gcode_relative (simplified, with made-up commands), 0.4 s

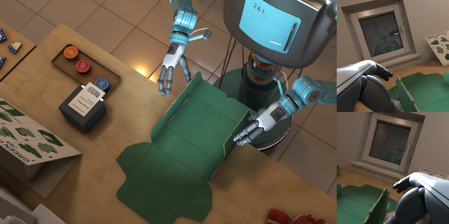R 461 -130 159, 41 47 -79, 91 -10 41, 96, tips 19 -9 123, 21 106 124, 4 106 125. L 461 133 158, 40 -47 -79, -91 -10 -41, 96, tips 16 13 123, 21 -106 124, 4 -106 125. Base. Camera 992 265 1382, -32 -27 -91, -60 80 -2

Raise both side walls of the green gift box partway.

T1 G91 G1 X-0.3 Y1.8 Z-0.2 A0.1 B0.1 C-0.2 S96.0
T1 M100 (thumb) -2.8 0.1 -0.1
T2 G91 G1 X0.1 Y-1.9 Z-0.3
T2 M100 (thumb) -1.2 -0.7 -0.3
